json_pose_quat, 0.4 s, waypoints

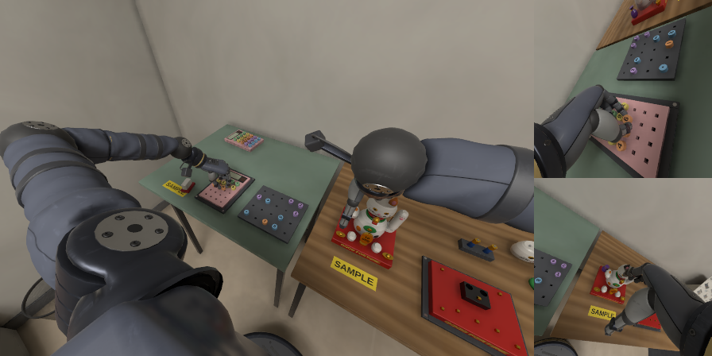R 433 85 270, 0 0 -100, 100 0 0, 96, tips 15 -12 123, 21 106 124, 4 106 125, -13 107 122, -28 104 102. L 386 544 47, 2 -2 -100, -82 57 -3, 6, tips 15 -31 124, 16 -59 125, 7 -46 62, -10 -43 55, -22 -42 51. Base. Camera 111 56 601, 53 49 -69, 67 -74 0
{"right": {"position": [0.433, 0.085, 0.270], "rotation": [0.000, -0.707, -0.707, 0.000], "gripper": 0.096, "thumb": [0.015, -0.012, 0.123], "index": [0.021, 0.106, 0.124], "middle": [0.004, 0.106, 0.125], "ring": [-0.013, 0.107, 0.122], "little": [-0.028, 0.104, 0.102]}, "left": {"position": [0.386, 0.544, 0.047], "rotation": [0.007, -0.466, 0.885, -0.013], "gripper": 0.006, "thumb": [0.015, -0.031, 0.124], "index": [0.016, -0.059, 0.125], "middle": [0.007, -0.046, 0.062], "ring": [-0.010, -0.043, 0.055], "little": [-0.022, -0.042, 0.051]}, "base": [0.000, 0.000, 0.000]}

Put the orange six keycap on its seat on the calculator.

{"left": {"position": [0.387, 0.544, 0.043], "rotation": [0.006, -0.470, 0.883, -0.011], "gripper": 0.000, "thumb": [0.016, -0.045, 0.119], "index": [0.018, -0.047, 0.121], "ring": [-0.010, -0.043, 0.056], "little": [-0.021, -0.041, 0.052]}}
